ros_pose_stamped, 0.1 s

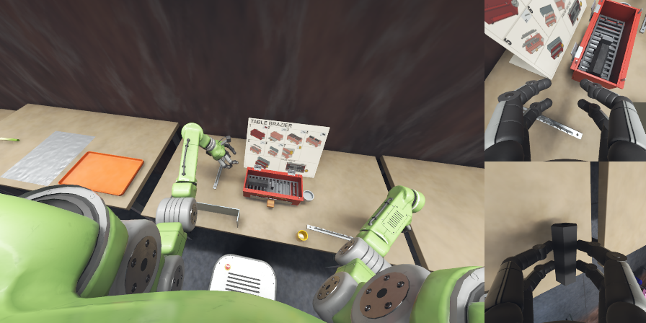R 412 -604 55, -5 -41 -91, -12 -90 41, 30, tips 19 -23 146, 18 23 146, -18 23 146, -18 -23 146. L 572 151 159, 21 -54 -81, -93 -37 0, 43, tips 19 30 146, 18 -30 146, -18 -29 146, -18 30 146. Base. Camera 106 12 816, 57 11 -81, 18 -98 0
right_pose: {position: {x: 0.4120, y: -0.6041, z: 0.0550}, orientation: {x: 0.975, y: -0.065, z: -0.011, w: 0.211}}
right_gripper: {position: 0.0303}
right_thumb: {thumb_x: 0.0185, thumb_y: -0.0234, thumb_z: 0.1457}
right_index: {index_x: 0.0184, index_y: 0.0228, index_z: 0.1457}
right_middle: {middle_x: -0.0184, middle_y: 0.0230, middle_z: 0.1456}
right_ring: {ring_x: -0.0184, ring_y: -0.0233, ring_z: 0.1459}
left_pose: {position: {x: 0.5724, y: 0.1510, z: 0.1590}, orientation: {x: 0.788, y: -0.535, z: 0.253, w: 0.171}}
left_gripper: {position: 0.0434}
left_thumb: {thumb_x: 0.0188, thumb_y: 0.0298, thumb_z: 0.1464}
left_index: {index_x: 0.0184, index_y: -0.0296, index_z: 0.1460}
left_middle: {middle_x: -0.0184, middle_y: -0.0293, middle_z: 0.1462}
left_ring: {ring_x: -0.0184, ring_y: 0.0295, ring_z: 0.1461}
base: {forward: 0.0000, left: 0.0000, turn_left: 0.000}

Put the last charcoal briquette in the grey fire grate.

right_pose: {position: {x: 0.4155, y: -0.5879, z: 0.0919}, orientation: {x: 0.980, y: 0.004, z: 0.000, w: 0.198}}
right_gripper: {position: 0.0153}
right_thumb: {thumb_x: 0.0187, thumb_y: -0.0069, thumb_z: 0.1394}
right_index: {index_x: 0.0184, index_y: -0.0020, index_z: 0.1355}
right_middle: {middle_x: -0.0184, middle_y: -0.0017, middle_z: 0.1357}
right_ring: {ring_x: -0.0184, ring_y: 0.0019, ring_z: 0.1360}
left_pose: {position: {x: 0.5721, y: 0.1514, z: 0.1592}, orientation: {x: 0.788, y: -0.535, z: 0.253, w: 0.172}}
left_gripper: {position: 0.0431}
left_thumb: {thumb_x: 0.0188, thumb_y: 0.0293, thumb_z: 0.1463}
left_index: {index_x: 0.0184, index_y: -0.0298, index_z: 0.1460}
left_middle: {middle_x: -0.0184, middle_y: -0.0295, middle_z: 0.1462}
left_ring: {ring_x: -0.0184, ring_y: 0.0289, ring_z: 0.1460}
base: {forward: 0.0000, left: 0.0002, turn_left: 0.000}
